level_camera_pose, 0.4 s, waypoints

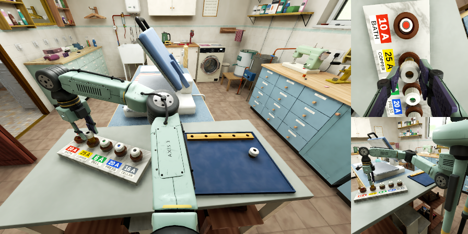R -385 392 405, 0 100 0, 41 0 91, 34. Base. Camera 504, 0 60 80, 100 0 0
R404598351500600500541500591034 B500500500

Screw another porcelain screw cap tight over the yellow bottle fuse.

R404600351500600500541500591029
